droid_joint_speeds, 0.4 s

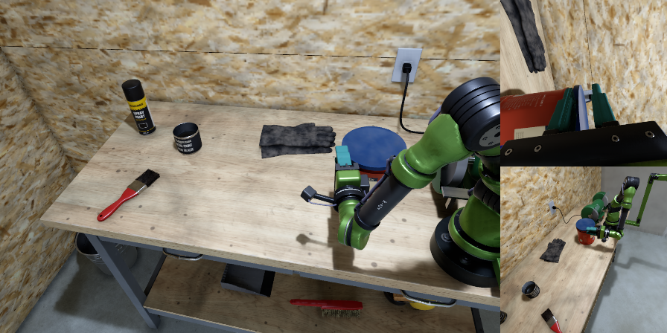R joints -39 33 -18 132 139 -104 101, 315 -99 181, 17 -99 2, 5 3 100, 26. Camera 336 543 737, 23 -70 -68, -97 -24 -8

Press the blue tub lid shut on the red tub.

[0.00, -0.02, -0.01, 0.05, -0.02, 0.01, 0.02, 0.72]
